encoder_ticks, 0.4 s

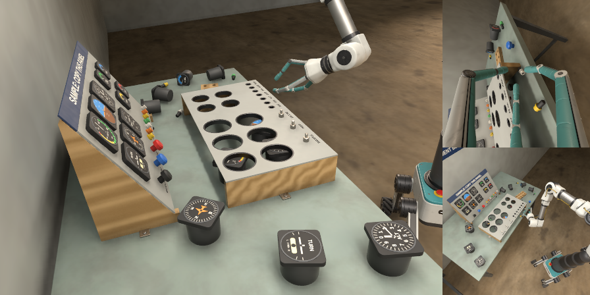R joints 51 83 -115 112 32 -95 10, 183 -707 879, -30 -81 -51, 48 33 -81, 44, tips 0 -28 199, 25 14 199, -25 14 199. Torso joints 488. Base. Camera 1410 -487 1392, -79 -31 -53, -31 95 -8
2629,2987,736,3320,2413,964,2159,44,0,-28,199,25,14,199,-25,14,199,488,0,0,2048

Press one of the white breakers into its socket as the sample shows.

2635,2947,738,3212,2468,1025,1924,29,0,-21,199,18,11,199,-17,9,199,488,0,0,2048
